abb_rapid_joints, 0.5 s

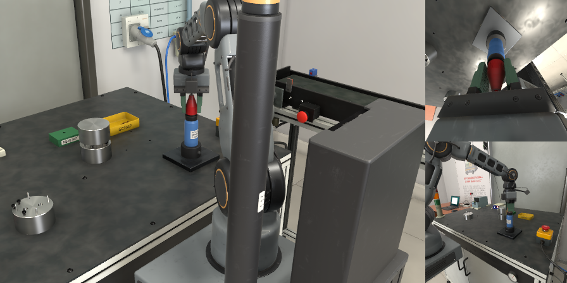R joints 31 19 96 -1 64 14, 451 -239 166, 0 -1 -100, -71 -71 1, 31. Torso joints 501. Base. Camera -399 625 660, 59 -67 -44, -74 -67 3
MoveAbsJ [31.2,19.4,96.5,-0.6,63.6,14.1], vmax, fine, tool0;
g_MoveTo 30.8;
Set_torso [500.7];
Set_base [0.0,0.0,0.0];

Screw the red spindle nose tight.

MoveAbsJ [31.1,19.3,96.6,-0.3,63.1,82.9], vmax, fine, tool0;
g_MoveTo 0.0;
Set_base [0.1,0.0,0.0];
